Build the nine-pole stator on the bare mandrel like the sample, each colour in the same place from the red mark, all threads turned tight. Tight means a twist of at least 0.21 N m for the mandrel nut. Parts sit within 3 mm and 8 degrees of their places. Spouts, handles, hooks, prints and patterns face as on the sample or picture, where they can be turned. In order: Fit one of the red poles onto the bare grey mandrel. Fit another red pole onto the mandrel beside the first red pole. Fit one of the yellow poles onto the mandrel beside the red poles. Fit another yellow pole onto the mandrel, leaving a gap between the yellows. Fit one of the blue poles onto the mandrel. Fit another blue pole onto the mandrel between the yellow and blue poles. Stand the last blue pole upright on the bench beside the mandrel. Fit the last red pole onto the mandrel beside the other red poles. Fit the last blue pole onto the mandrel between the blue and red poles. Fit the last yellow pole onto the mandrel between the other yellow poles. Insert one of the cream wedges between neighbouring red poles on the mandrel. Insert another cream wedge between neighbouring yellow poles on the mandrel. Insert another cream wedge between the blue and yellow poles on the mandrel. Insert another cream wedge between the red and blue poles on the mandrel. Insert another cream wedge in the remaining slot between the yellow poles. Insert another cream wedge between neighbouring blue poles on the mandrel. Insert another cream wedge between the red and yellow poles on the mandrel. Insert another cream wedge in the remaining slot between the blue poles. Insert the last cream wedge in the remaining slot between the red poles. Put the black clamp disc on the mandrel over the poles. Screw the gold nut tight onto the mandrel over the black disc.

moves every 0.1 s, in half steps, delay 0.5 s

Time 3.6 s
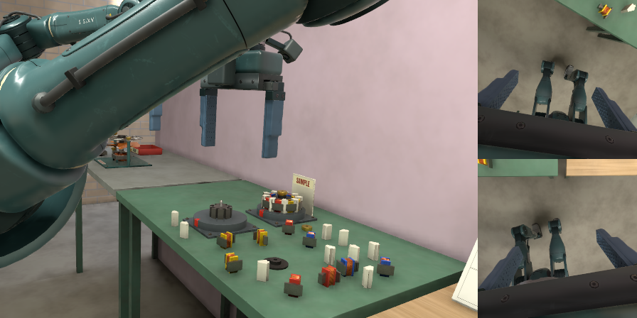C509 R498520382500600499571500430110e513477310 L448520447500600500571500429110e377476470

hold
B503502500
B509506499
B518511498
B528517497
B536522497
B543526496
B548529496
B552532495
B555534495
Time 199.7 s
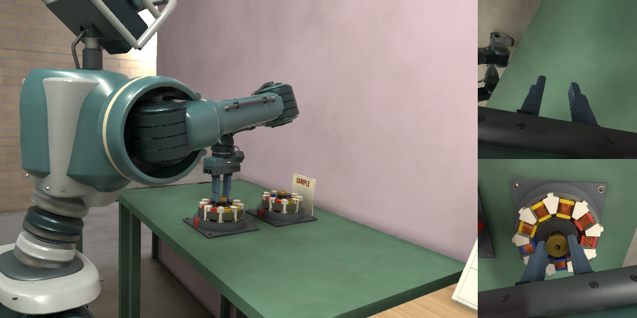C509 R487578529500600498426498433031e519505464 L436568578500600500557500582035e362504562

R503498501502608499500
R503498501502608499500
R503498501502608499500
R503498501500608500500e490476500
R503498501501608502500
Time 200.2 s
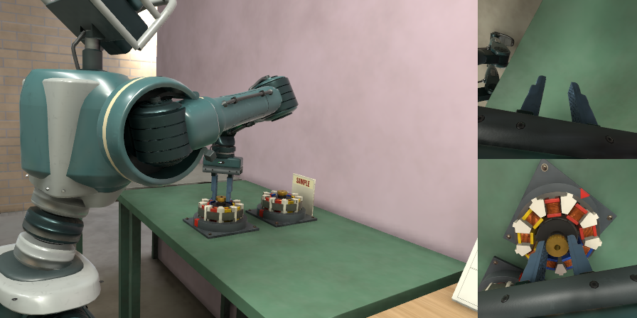C509 R487578529498600498404499529031e518501464 L436568578500600500557500582035e362505562

R503498501502606499500
R503498501502608499500
R504498502503608501500
R504496502503600501510
R504496502502562499508
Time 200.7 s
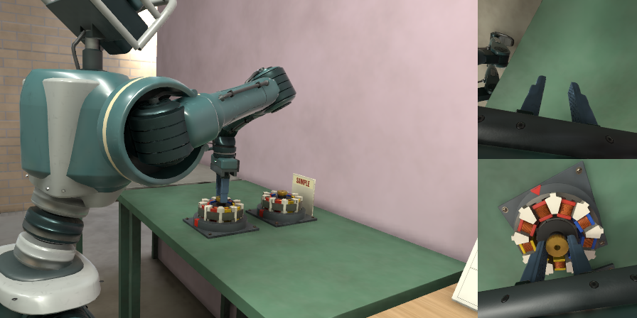C509 R487578529497600499474500597031e516497464 L436567578500600500557500582035e362505562

R500500500500522500500
hold
hold
hold
R500500500500454500500
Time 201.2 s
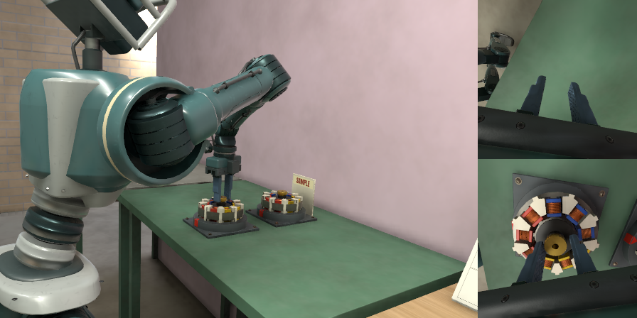C509 R488577529498600501564501577041e513491465 L436567578500600500557500582035e362505562

R498500501500408500500
R500500500500394500500
R499500498499394498500
R500502500499392498500
R498502501500392500500
R500500500500392500500
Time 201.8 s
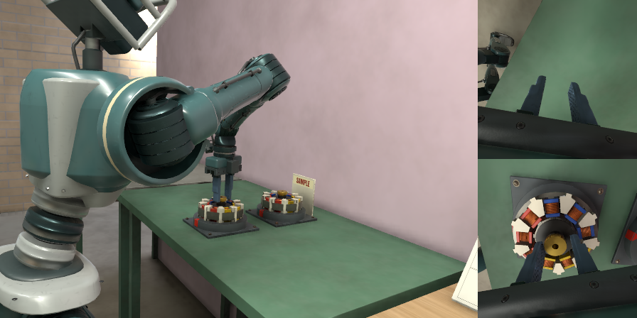C509 R488577529498600501556501583039e513491465 L436568578500600500557500582035e362505562

R500500500500392500500
R500500500500394500500e503510501
R500502500499392498500
R498500501501392497500
R497500499500392500500
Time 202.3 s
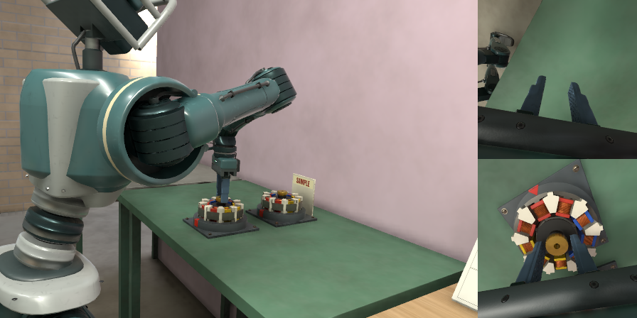C509 R488578529498600499459500591039e517498464 L436568578500600500557500582035e362505562

R499500498500392500500
R502500499500392500500
R500500500500392500500
R500502500499392498500
R499500498499392498500
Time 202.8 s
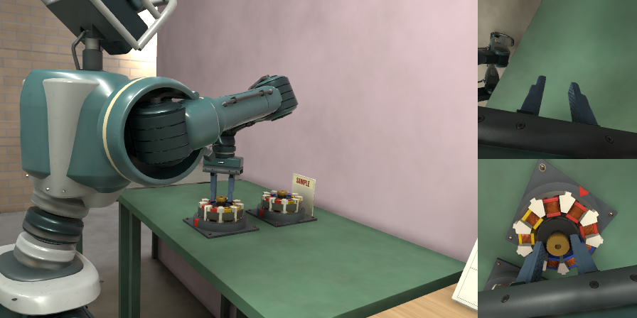C509 R488578529499600498401499513039e518502464 L436568578500600500557500582035e362505562

R498500501500392500500
R500500500500392500500
R500500500499392498500
R500500500499394498500
R499500498500392500500e505504497
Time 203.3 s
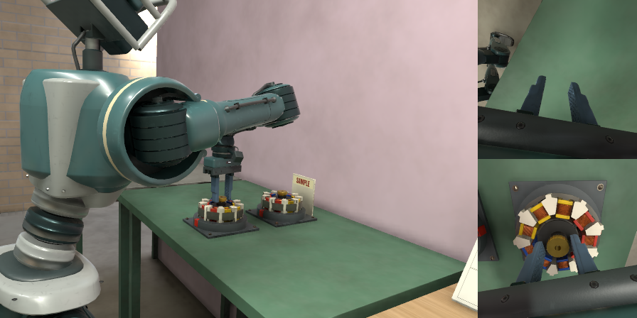C509 R488578529500600499437499422039e520506464 L436567578500600500557500582035e362505562

R499500498498392501500
R500502500499392498500
R500502500499392498500
R500500500500392500500
R500500500500392500500
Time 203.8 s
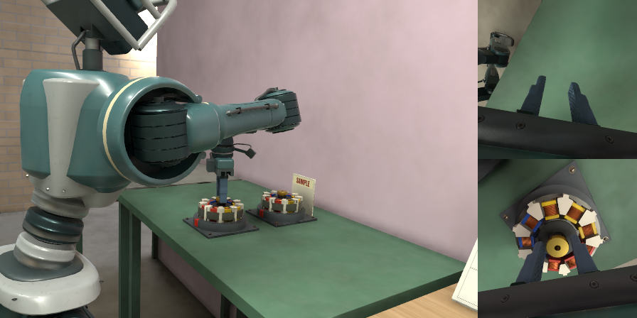C509 R488577529501600500533500406039e521509463 L436567578500600500557500582035e362505562

R500500500499400498500
R500500500500438500500
R501500502500478500500
hold
R500500500500500500461
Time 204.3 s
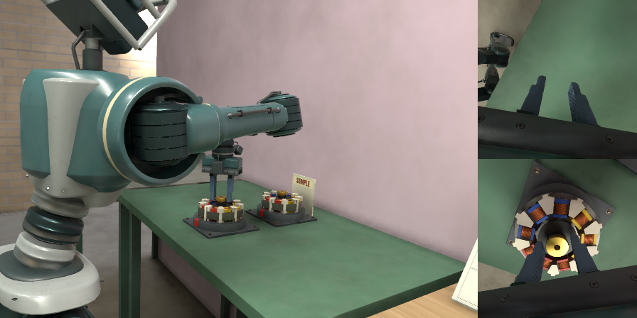C509 R488577529500600501598501479039e522511462 L436568578500600500557500582035e362505562

hold
hold
hold
hold
hold
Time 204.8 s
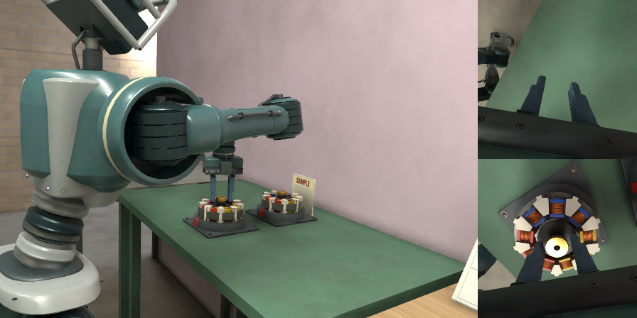C509 R488578529499600501596500528039e523512462 L436567578500600500557500582035e362505562

R500500500500546500500
R500500500500592500500e495486503
R500500500500608500500
R500500500500608500500
R500500500501608502500
R500500500501608502500
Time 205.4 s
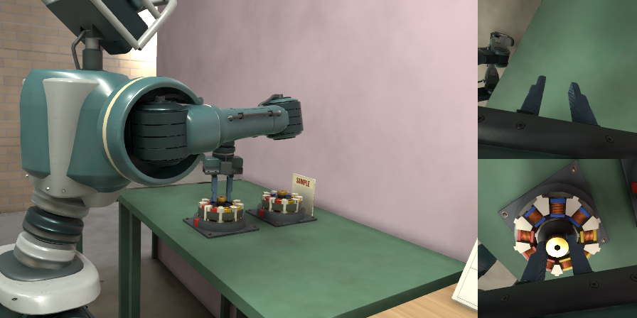C509 R488578529499600501597501523030e523512462 L436567578500600500557500582035e362505562

R500500500500606500500
R500500500500608500500
R501500502503608501500
R503500501503608501500e497484499
R503500501503610501500
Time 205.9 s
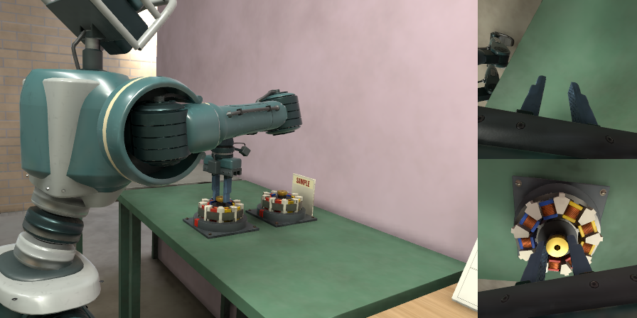C509 R488578529500600500571500430030e522509463 L436568578500600500557500582035e362505562

R503500501502608499500
R503500501500608500500
R503500501502608499500
R503500501502608499500
R503500501500608500500
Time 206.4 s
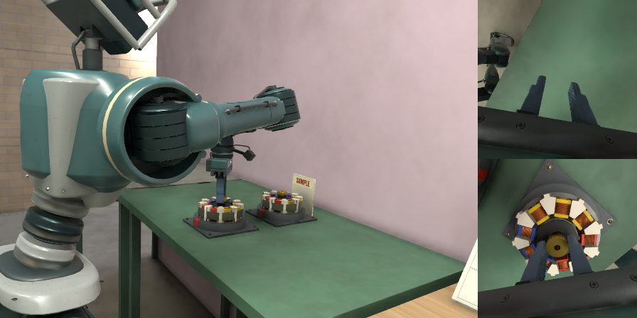C509 R487578529500600499478499403030e520507464 L436568578500600500557500582035e362505562

R503498501500608500500e492480503
R503498501502608499500
R503498501502608499500
R503498501500608500500
R503498501501608502500
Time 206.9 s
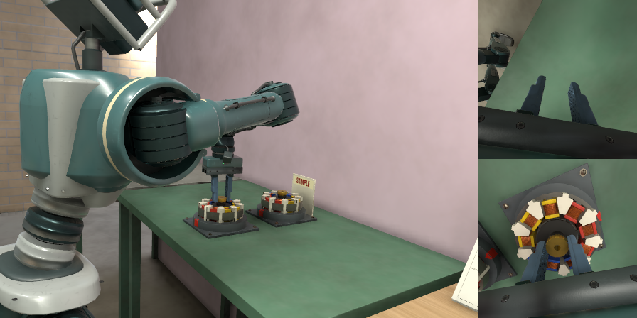C509 R487578529499600498405499468030e519505464 L436567578500600500557500582035e362505562

R503498501503608501500
R503498501502608499500
R503498501503608501500
R503498501503608501500e488474501
R504498502502608499500
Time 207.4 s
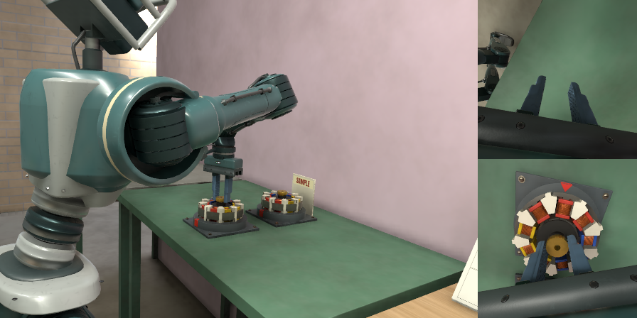C509 R487578529498600498423499564030e518500464 L436567578500600500557500582035e362504562

R504498502502608499500
R504496502502600499510
R504496502502562499509
hold
R499502498500502500500
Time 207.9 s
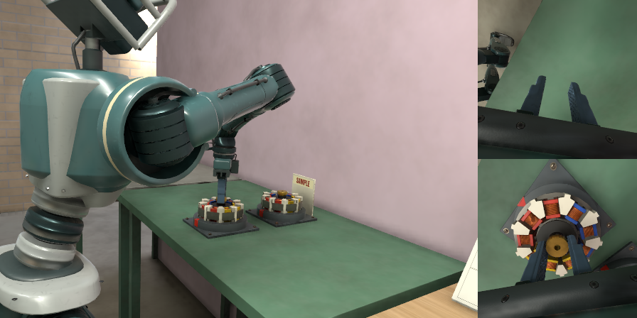C509 R487578528498600500515501599030e516495464 L436568578500600500557500582035e362505562

R499502498500500500500
R500500500
hold
hold
hold
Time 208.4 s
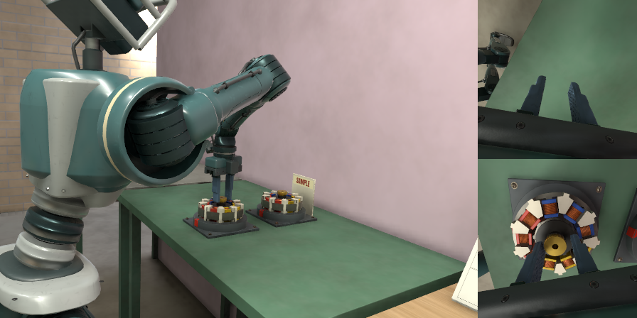C509 R488578529498600501567501574039e513491465 L436567578500600500557500582035e362505562

R500500500500454500500
R500500500500410500500
R500502500500394500500
R500500500499392498500
R499500498499392498500
R497500499500392500500
R498500501500392500500
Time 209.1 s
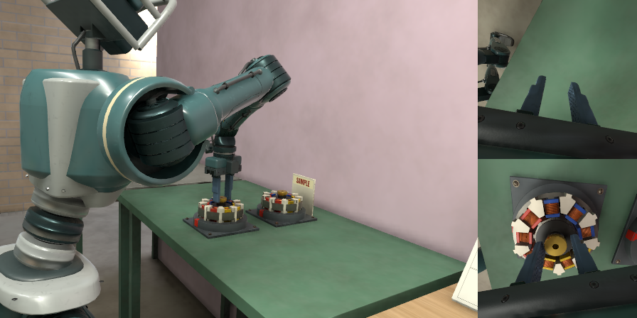C509 R488578529498600501556500583039e514492465 L436567578500600500557500582035e362505562

R500502500499392498500
R500502500499392498500
R500500500500392500500
R500500500500392500500
R500500500500394500500e503510501
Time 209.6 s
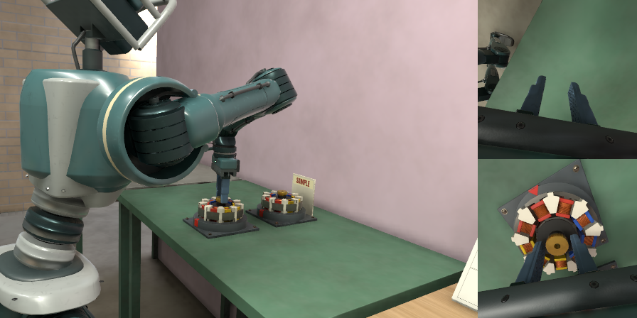C509 R488578529498600499460500591039e517498464 L436567578500600500557500582035e362505562

R500500500500394500500
R497500499500392500500
R499502498499390498500
R500500500499392498500
R500500500500392500500
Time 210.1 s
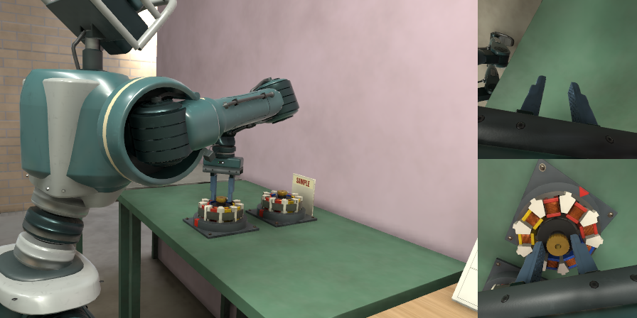C509 R488578529499600498401499513039e519503464 L436567578500600500557500582035e362505562

R500500500500392500500
R500500500500392500500
R500500500499392498500
R500500500499392498500e502502499
R499500498500392500500
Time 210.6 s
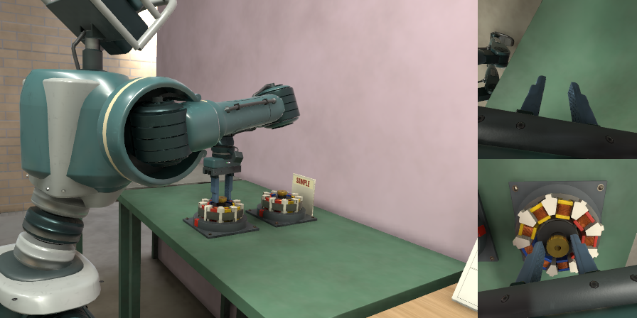C509 R488578529500600499437499422039e520506464 L436567578500600500557500582035e362505562

R500500500500394500500
R500502500500392500500
R500500500499392498500
R500500500499392498500
R500500500499392498500
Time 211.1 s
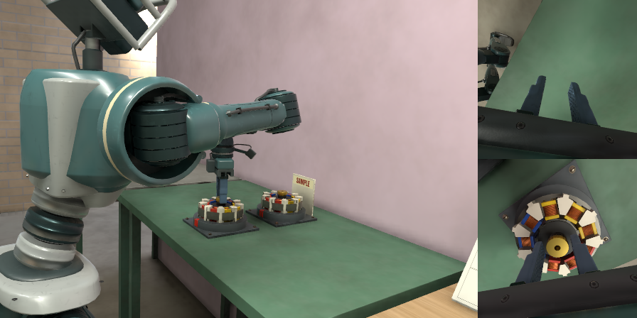C509 R488578529501600500534500406039e521508463 L436567578500600500557500582035e362504562

R500500500500400500500
R500500500500438500500
R500500500500478500500
R500500500
R500500500500500500461
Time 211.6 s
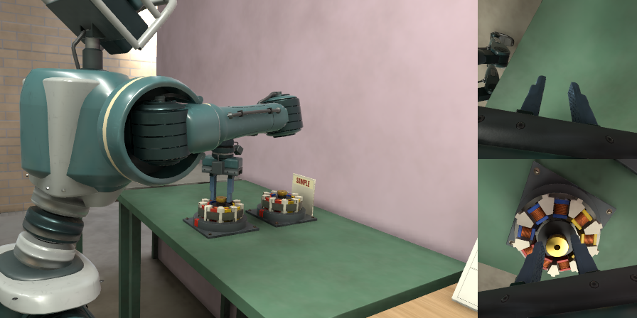C509 R488578529500600501598500479039e522511462 L436568578500600500557500582035e362504562

hold
hold
hold
hold
hold
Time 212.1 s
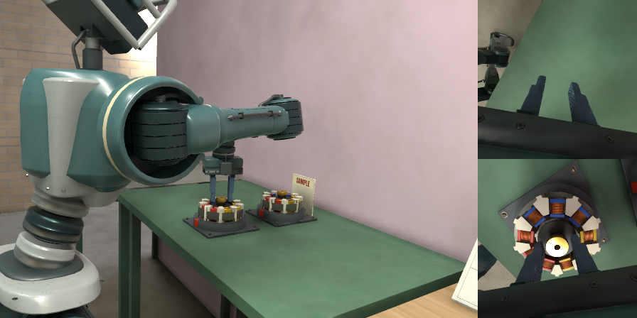C509 R488578529499600502596501527039e523512462 L436567578500600500557500582035e362504562

R500500500500546500500
R500500500500592500500
R500502500500606500500e495490503
R500500500500608500500
R500500500501608502500
R500500500501608502500
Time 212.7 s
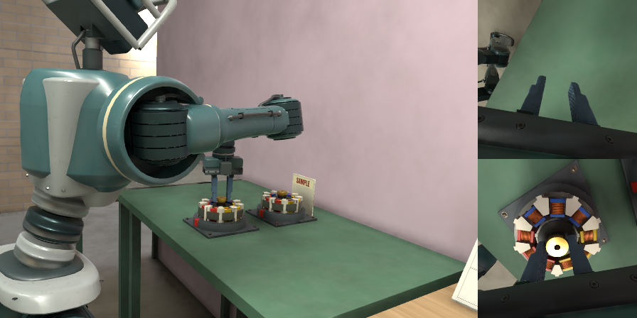C509 R488578529499600501597501523031e523512462 L436567578500600500557500582035e362504562

R500500500501608502500e495488503
R501500502501608502500
R501500502501608502500
R503500501503608501500
R503500501503608501500
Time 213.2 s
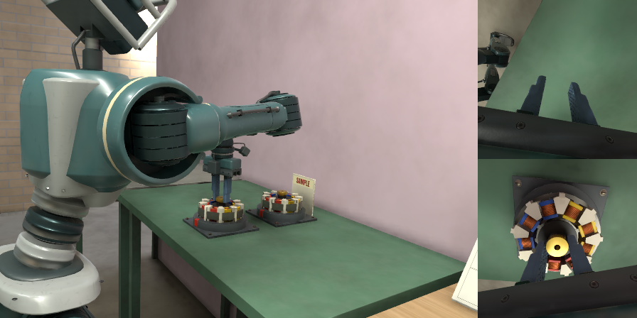C509 R488578529501600500572500430031e522510463 L436568578500600500557500582035e362504562

R503500501502608499500
R503500501502608499500e496484501
R503500501502608499500
R503500501502608499500
R503500501502608499500
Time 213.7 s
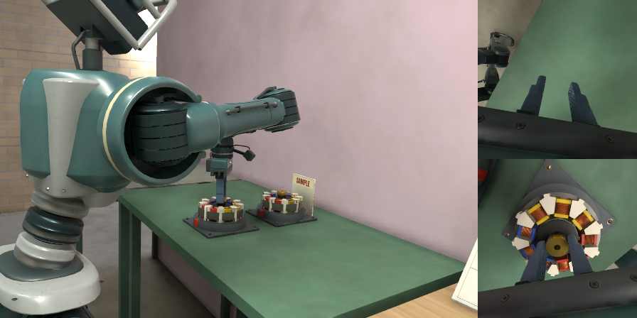C509 R487578529500600499478499402031e520508464 L436568578500600500557500582035e362505562

R503500501502608499500
R503500501502608499500
R503500501502608499500e494480499
R503500501500608500500
R503500501500608500500
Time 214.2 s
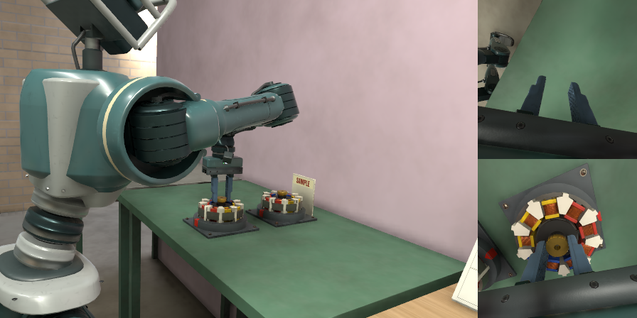C509 R487578529499600498405498468031e519505464 L436567578500600500557500582035e362505562

R503500501500608500500
R503500501502608499500
R503498501503608501500
R503498501503608501500e488472501
R503498501503608501500
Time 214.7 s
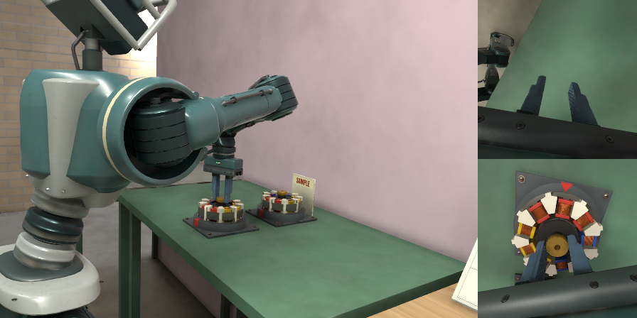C509 R488578529498600498423499564031e518501464 L436567578500600500557500582035e362505562

R503498501503608501500
R504498502502600499510
R504498502502564499508
hold
hold
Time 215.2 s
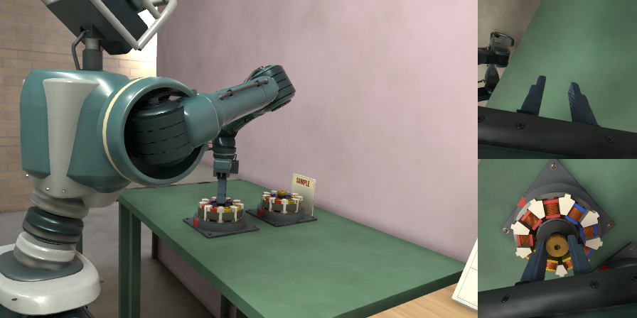C509 R487578528498600500514501599031e516496464 L436567578500600500557500582035e362505562

R500500500500500500500
hold
hold
R497500499500456500500
R497500499500412500500
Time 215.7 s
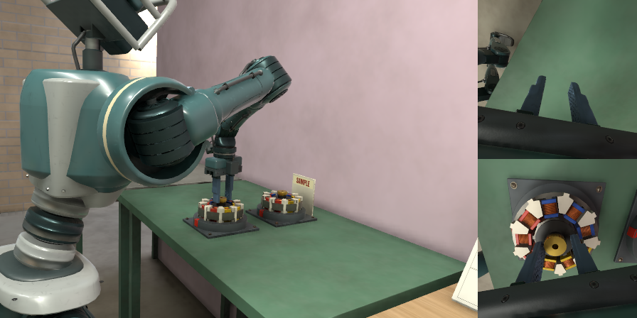C509 R488578529498600501567500574039e513492465 L436568578500600500557500582035e362505562

R500500500499396498500
R500500500499396498500
R500502500500398500500
R500502500500398500500
R500500500499398498500
R500500500499396498500
R500500500500396500500
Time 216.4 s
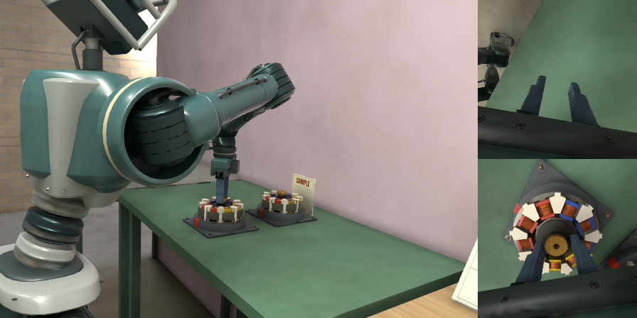C509 R488578529498600500511500599039e516495464 L436567578500600500557500582035e362505562

R500500500500398500500
R500500500499398498500
R498500501500396500500
R499502498500396500500
R499502498500396500500
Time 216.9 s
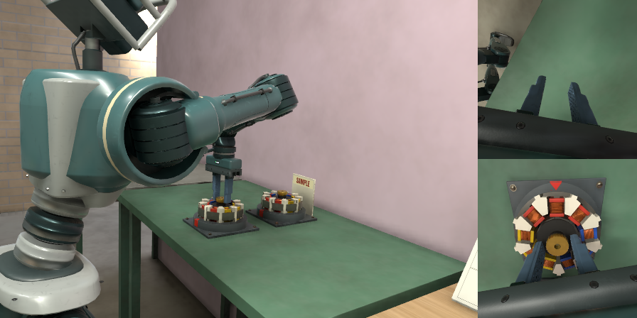C509 R488578529498600499424499565039e518501464 L436567578500600500557500582035e362505562

R500500500499396498500e500502500
R500498500499396498500
R498500501500396500500
R500502500500396500500
R500502500500398500500
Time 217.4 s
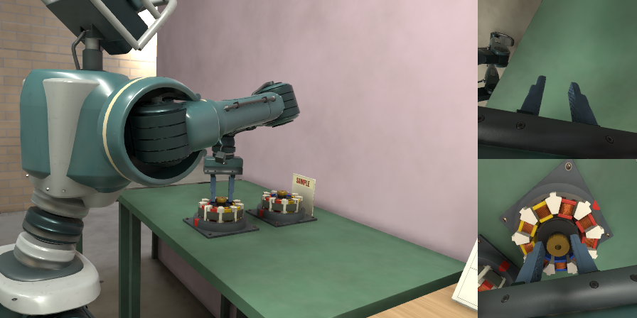C509 R488578529499600498404499474039e520505464 L436567578500600500557500582035e362505562

R500500500500404500500
R500500500499440498500
R500500500499480498500
hold
R500500500500500500461
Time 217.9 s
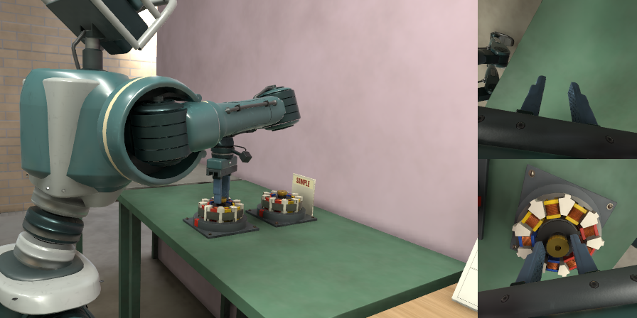C509 R488578529501600499469500405039e520507464 L436568578500600500557500582035e362504562

hold
hold
R500500500
hold
hold
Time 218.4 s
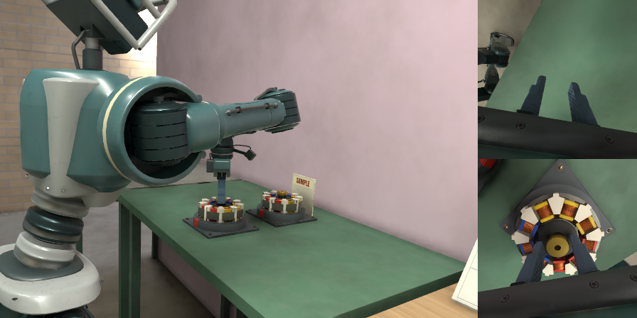C509 R488578529501600500505499400039e521508464 L436568578500600500557500582035e362504562

R500500500501542502500
R500500500501582502500
R500500500501594502500
R500500500500596500500
R500500500500596500500e494484502
R501500502500596500500
R501500502500596500500
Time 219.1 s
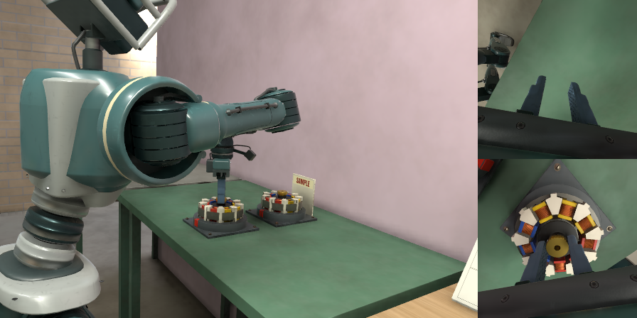C509 R488578529501600499492499400031e521508464 L436568578500600500557500582035e362504562

R501500502503596501500
R501500502503596501500
R501500502500596500500
R501500502500598500500
R503500501501598502500
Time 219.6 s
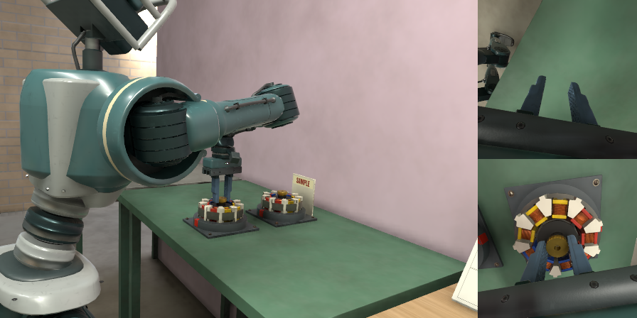C509 R488578528500600498417499445031e519505464 L436568578500600500557500582035e362505562

R504500502501596502500e496484501
R504500502503596501500
R504500502502596499500
R504498502502590499500
R504498502502556499500
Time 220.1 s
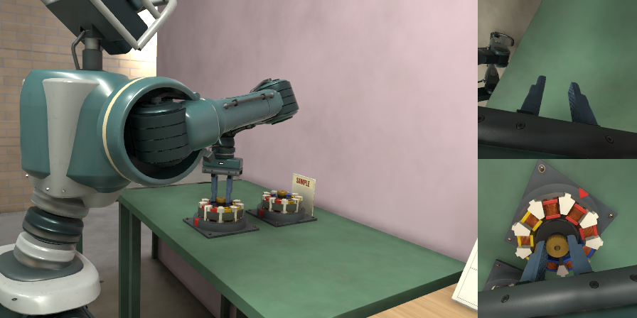C509 R487578528499600498405499532031e519503464 L436567578500600500557500582035e362505562

R504498502502522499500
hold
hold
R504498502502500499511
hold
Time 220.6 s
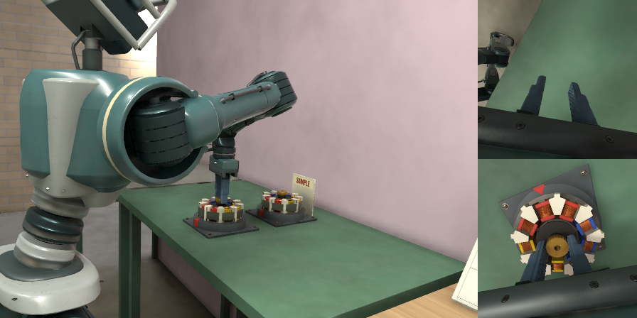C509 R487578528498600499465500594031e517499464 L436567578500600500557500582035e362505562

hold
R500500500500500500500
hold
hold
R500488500
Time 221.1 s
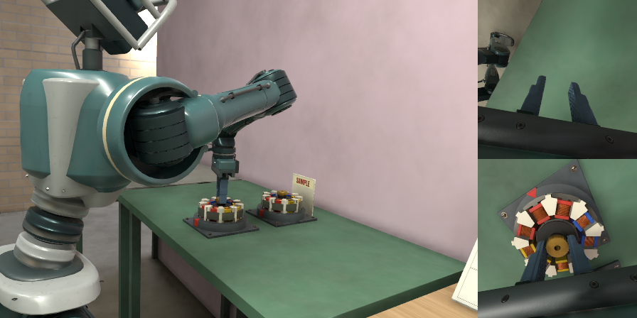C509 R487578528498600499474500596031e517498464 L436567578500600500557500582035e362505562

R500472500
R502450496
R508434490500502500500
R526424470500504500500
R542424449500504500500
R556440430500504500500
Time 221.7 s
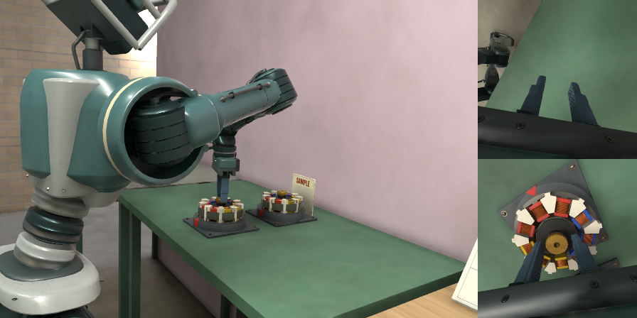C509 R488576529498600499474500596042e517498464 L436568578500600500557500582035e362505562

R565462418500504500500
R572480414499504498500
R572490414499504498500e541486408
R565498421e532492417
R555504432497504499500
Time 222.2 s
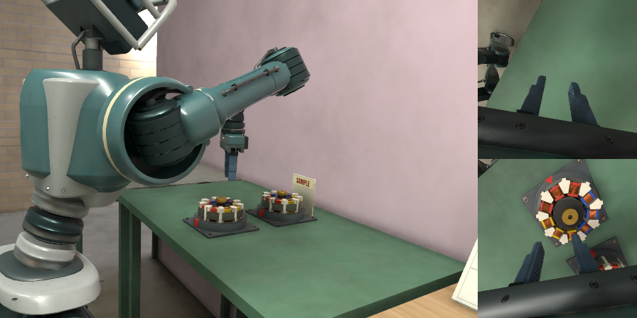C509 R495558520499600500476499597042e522487455 L436568578500600500557500582035e362505562

R539510451
R524512468
R513508486
hold
hold
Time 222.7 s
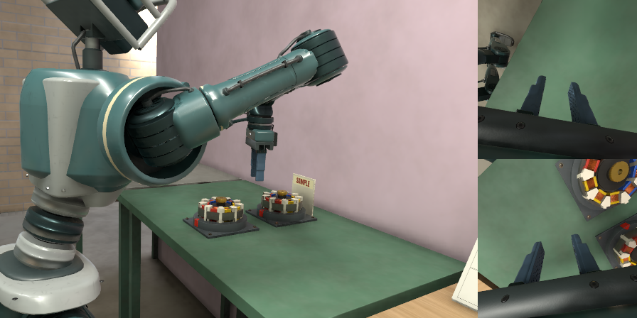C509 R513554498500600501479499598042e534482430 L436567578500600500557500582035e362504562

hold
hold
hold
hold
hold
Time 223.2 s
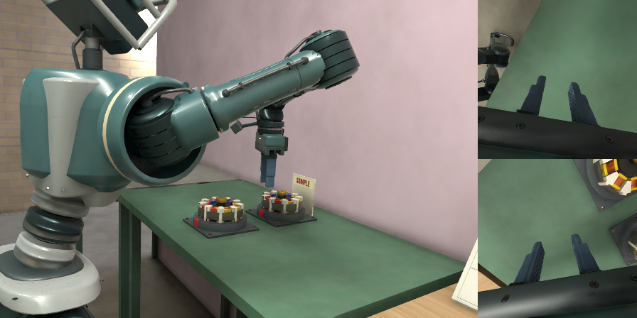C509 R518556492500600500480500598042e537484422 L436568578500600500557500582035e362504562

hold
hold
hold
hold
hold
